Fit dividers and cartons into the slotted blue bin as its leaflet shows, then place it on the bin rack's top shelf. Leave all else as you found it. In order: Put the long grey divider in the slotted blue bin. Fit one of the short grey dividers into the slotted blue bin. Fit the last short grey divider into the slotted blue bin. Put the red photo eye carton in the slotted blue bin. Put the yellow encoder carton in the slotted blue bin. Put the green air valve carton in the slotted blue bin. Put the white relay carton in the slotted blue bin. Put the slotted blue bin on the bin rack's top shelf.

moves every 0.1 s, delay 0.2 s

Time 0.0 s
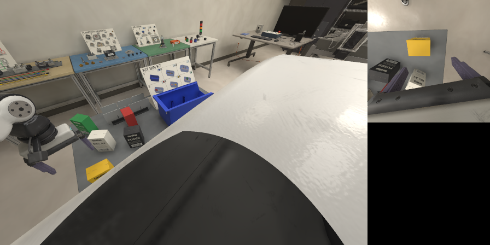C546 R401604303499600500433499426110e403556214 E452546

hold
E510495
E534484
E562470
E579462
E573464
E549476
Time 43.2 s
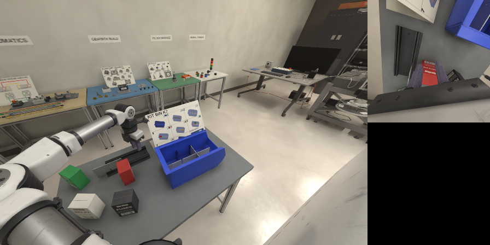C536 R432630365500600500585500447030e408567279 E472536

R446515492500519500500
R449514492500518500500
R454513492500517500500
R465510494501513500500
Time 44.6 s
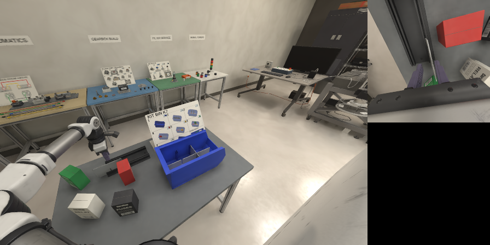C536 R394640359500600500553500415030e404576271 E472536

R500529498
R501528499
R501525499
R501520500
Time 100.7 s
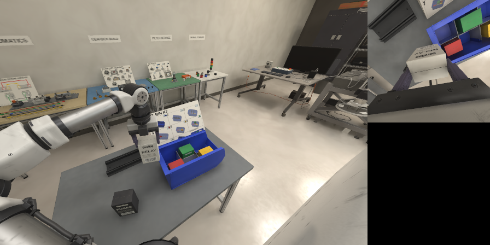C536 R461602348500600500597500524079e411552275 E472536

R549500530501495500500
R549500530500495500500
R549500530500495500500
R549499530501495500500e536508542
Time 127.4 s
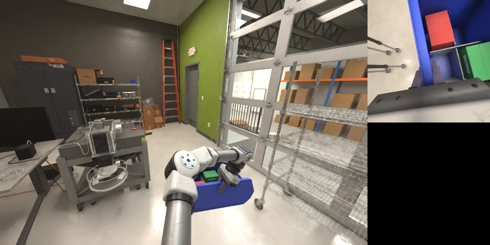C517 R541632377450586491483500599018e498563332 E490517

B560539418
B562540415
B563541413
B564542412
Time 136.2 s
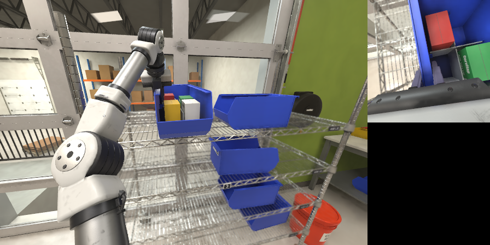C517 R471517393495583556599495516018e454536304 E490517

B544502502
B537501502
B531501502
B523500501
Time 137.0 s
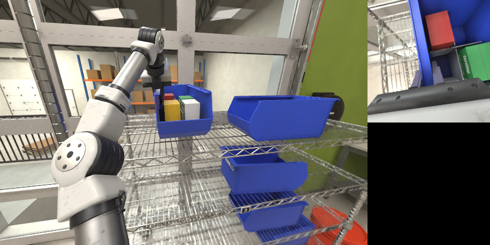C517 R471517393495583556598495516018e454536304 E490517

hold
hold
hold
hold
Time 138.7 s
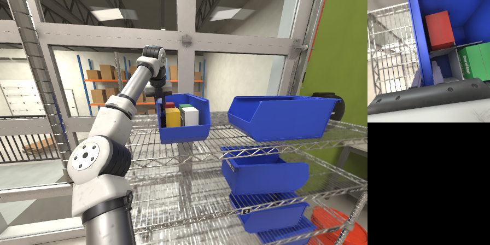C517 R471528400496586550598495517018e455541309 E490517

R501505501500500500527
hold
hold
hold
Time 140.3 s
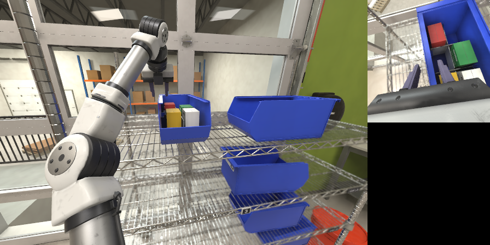C517 R473510387490577563599499516045e451536302 E490517

R509493445508500501500e474505477
R509494445508500501500e476499468
R509494445508500501500e477493459
R509494444508500501500e480491455
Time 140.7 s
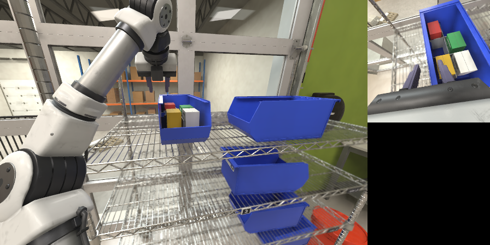C517 R477506365488568572599500517045e439539293 E490517

R509493444508500501500e483490453
R509494448507500501500e488493460
R508495453506500501500e491495466
R507497464504501501500e494498477
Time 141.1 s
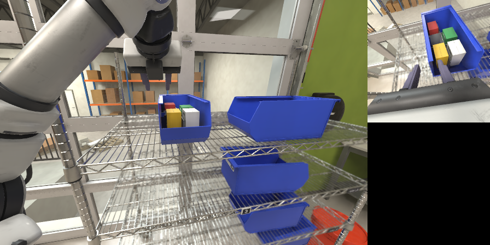C517 R480503343486558580599500517045e431536276 E490517

R504498476503500500500
R502499488501500500500
hold
hold
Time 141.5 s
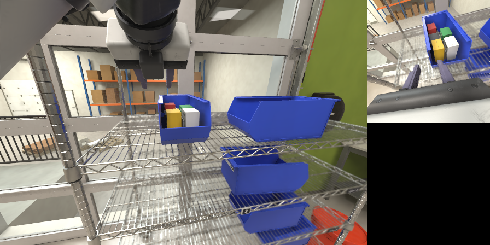C517 R483502327486551585599500516045e428535266 E490517

hold
hold
hold
hold
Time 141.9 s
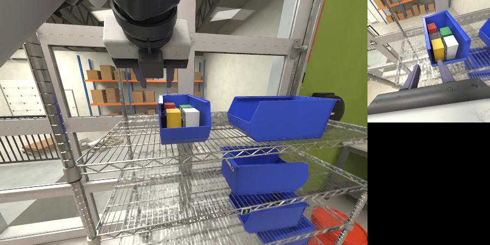C517 R483501326486551585599500516045e428535265 E490517

hold
hold
hold
hold
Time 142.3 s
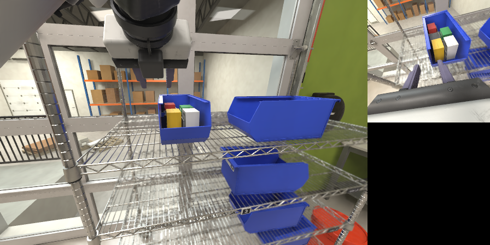C517 R483501326486551585599500516045e428535265 E490517

done
